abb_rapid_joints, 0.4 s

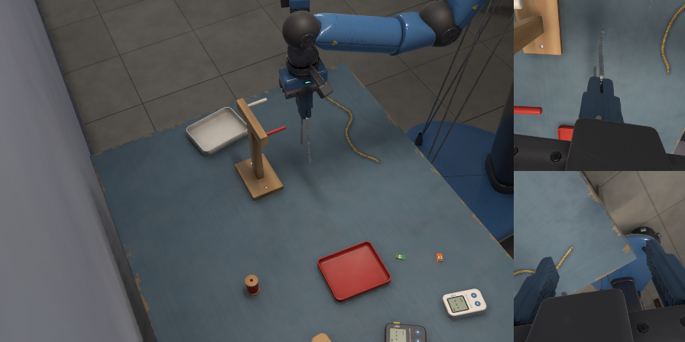R joints -29 35 68 0 -103 29, 569 50 981, 0 0 -100, 0 -100 0, 94. L joints 18 29 82 0 -111 -91, 571 372 1001, 0 0 -100, -96 -29 0, 1. Torso joints 782. Camera 590 1362 1988, 7 -64 -77, -100 0 -8
T_ROB_R: MoveAbsJ [-28.6,35.0,67.9,0.0,-102.9,28.6], vmax, fine, tool0;
T_ROB_R: g_MoveTo 94.0;
T_ROB_L: MoveAbsJ [17.7,28.6,82.3,0.1,-111.2,-90.7], vmax, fine, tool0;
T_ROB_L: g_MoveTo 1.0;
Set_torso [782.2];

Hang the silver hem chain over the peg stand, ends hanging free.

T_ROB_L: MoveAbsJ [20.4,34.1,77.2,0.0,-111.5,-86.9], vmax, fine, tool0;
T_ROB_L: g_MoveTo 0.0;
